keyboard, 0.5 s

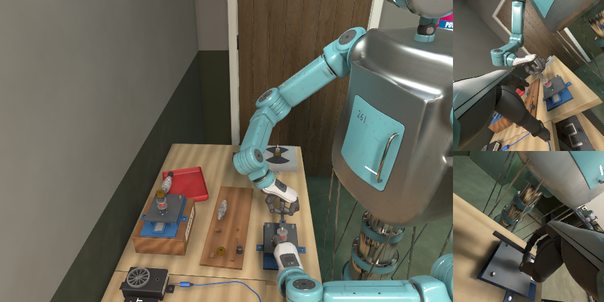R 147 725 774, -1 100 -2, 96 1 -26, 0, tips 17 35 106, 21 53 108, 6 45 63. L 116 695 558, -5 90 44, 12 44 -89, 96, tips 15 12 123, 24 -105 124, 6 -106 125. Base. Camera 825, -2 53 85, 100 3 0

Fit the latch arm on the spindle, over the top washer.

R> f3 s2 k1 l4 thumb 1 0 0
